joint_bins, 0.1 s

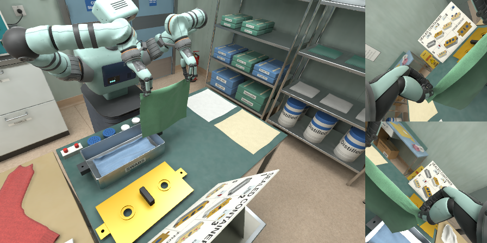R joints 139 61 -90 104 -115 94 -135, 522 -82 1141, 1 1 -100, 100 0 1, 0, tips 13 32 104, 17 44 105, 4 44 105. L joints 140 66 -93 106 121 -92 97, 522 116 1141, 1 0 -100, -100 0 -1, 0, tips 12 -34 103, 18 -45 105, 4 -45 103. Torso joints 170. Base. Camera 1041 -382 1517, -55 52 -65, 65 76 6

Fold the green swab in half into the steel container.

130 137 128 137 129 130 126 0 128 128 128 128 128 128 128 128 128 133 123 128 130 132 126 136 0 128 128 128 128 128 128 128 128 128 128 128 128 128
